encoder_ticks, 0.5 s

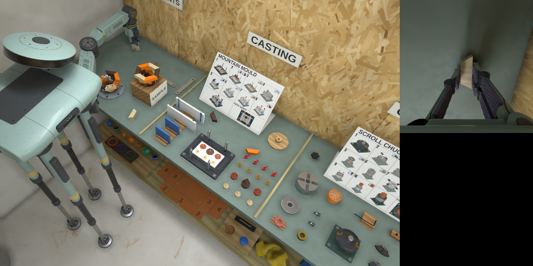R joints -38 101 93 48 79 95 -86, 884 164 25, 0 0 -100, 97 -23 0, 22. Torso joints 606. Base. Camera -449 -913 1318, 55 22 -81, 44 -90 5
1611,3201,3111,2597,2950,3128,1064,22,606,0,0,2048

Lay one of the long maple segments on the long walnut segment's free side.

1613,3239,3093,2584,2934,3170,1117,13,606,0,0,2048
